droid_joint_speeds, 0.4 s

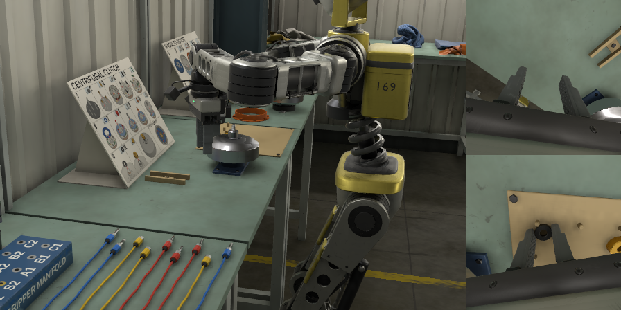R joints 71 43 -86 102 -105 84 -141, 433 -174 14, 0 0 -100, 34 -94 0, 25. L joints 98 71 -95 129 -86 90 -89, 333 261 136, 0 0 -100, 54 -84 0, 50. Torso joints 430. Base. Camera -89 1574 560, 25 -92 -31, -96 -27 3

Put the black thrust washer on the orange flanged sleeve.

[0.06, 0.01, 0.04, 0.05, 0.06, 0.07, 0.02, 1.00, 0.00, 0.00, 0.00, 0.00, 0.00, 0.00, 0.00, 0.54, 0.000, 0.000, 0.000, 0.000]
